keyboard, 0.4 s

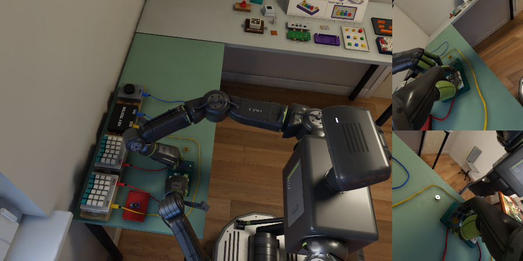R -50 1093 566, 6 100 0, 100 -6 4, 21, tips 15 29 124, 24 65 125, 6 65 125, -10 40 66, -21 39 60. L -8 1128 457, 1 99 10, -8 10 -99, 0, tips 33 -78 94, 29 -112 121, 6 -40 64, -10 -38 59, -22 -38 55. Base. Camera 1140, 4 84 55, 100 -4 0

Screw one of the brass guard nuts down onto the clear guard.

R> d2 w1 x10 thumb 0 5 0 index 0 -5 0 middle 0 -4 0 L> index 0 1 1
